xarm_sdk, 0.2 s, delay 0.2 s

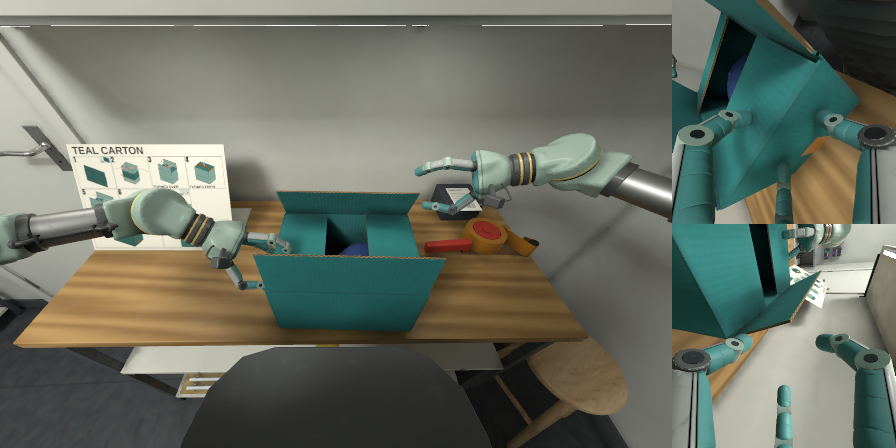R 542 -195 1063, 27 89 -37, 57 16 81, 81, tips 0 -48 147, 42 24 146, -42 24 147. L 419 129 937, 0 -77 -64, -87 32 -38, 80, tips 0 48 146, 41 -24 146, -41 -24 147. Base. Head 0 45. Camera 107 0 1370, 71 0 -71, 0 -100 0
right.set_servo_cartesian([542.3, -194.9, 1062.8, 114.5, -27.8, 151.0])
right.set_gripper_position(482)
right.move_thumb(0.0, -48.4, 146.6)
right.move_index(41.8, 24.3, 146.4)
right.move_middle(-41.5, 24.2, 146.8)
left.set_servo_cartesian([419.4, 129.2, 936.9, -149.0, -41.9, -132.1])
left.set_gripper_position(478)
left.move_thumb(0.0, 48.5, 146.3)
left.move_index(41.4, -23.9, 146.3)
left.move_middle(-41.3, -23.8, 146.7)
base.move(0.0, 0.0, 0.0)
head.move(0.0, 44.7)

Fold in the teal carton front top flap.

right.set_servo_cartesian([531.0, -162.3, 1128.8, 106.5, -21.6, 145.0])
right.move_index(41.5, 24.2, 146.4)
right.move_middle(-41.2, 24.1, 147.1)
left.set_servo_cartesian([419.2, 129.5, 934.7, -149.5, -41.7, -131.6])
left.set_gripper_position(386)
left.move_thumb(0.0, 49.0, 146.6)
left.move_index(33.9, -21.4, 146.4)
left.move_middle(-41.4, -24.2, 146.8)
base.move(0.0, 0.1, 0.0)
head.move(-0.1, 44.7)
